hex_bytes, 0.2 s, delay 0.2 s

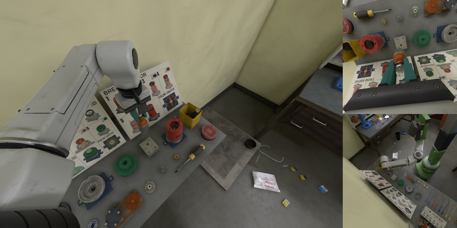R -119 373 281, 0 100 0, -75 0 -66, 23. Base. Head -6 52. Camera 650, 0 79 62, 100 0 0

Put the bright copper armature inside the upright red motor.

8DB58C7E5800800800FFF800800800800800
